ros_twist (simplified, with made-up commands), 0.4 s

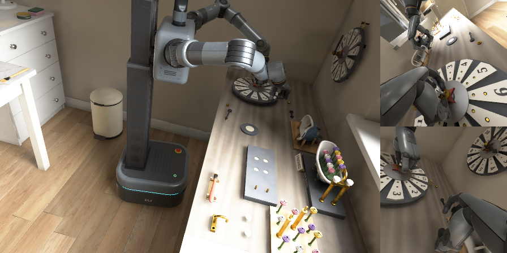R 594 -83 878, 1 0 -100, 82 57 0, 21, tips 17 20 108, 26 72 109, 6 44 75, -13 40 67. L 559 178 824, 1 0 -100, -23 97 0, 10, tips 17 -28 107, 25 -64 109, 6 -45 63, -13 -42 57. Base. Camera 118 -1282 1530, 5 80 -60, 99 5 15

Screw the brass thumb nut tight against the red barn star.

right_twist: {linear: {x: 0.000, y: 0.000, z: 0.000}, angular: {x: 0.00, y: 0.00, z: 0.00}}
right_gripper: {position: 0.022}
right_thumb: {thumb_x: 0.000, thumb_y: 0.000, thumb_z: 0.000}
right_index: {index_x: 0.000, index_y: 0.000, index_z: 0.000}
right_middle: {middle_x: 0.000, middle_y: 0.000, middle_z: 0.000}
right_ring: {ring_x: 0.000, ring_y: 0.000, ring_z: 0.000}
left_twist: {linear: {x: -0.005, y: -0.013, z: 0.000}, angular: {x: 0.00, y: 0.00, z: -1.98}}
left_gripper: {position: 0.000}
left_thumb: {thumb_x: 0.000, thumb_y: 0.000, thumb_z: 0.000}
left_index: {index_x: 0.000, index_y: 0.000, index_z: 0.000}
left_middle: {middle_x: 0.000, middle_y: 0.000, middle_z: 0.000}
left_ring: {ring_x: 0.000, ring_y: 0.000, ring_z: 0.000}
cmd_vel: {linear: {x: 0.000, y: 0.000}, angular: {z: 0.000}}
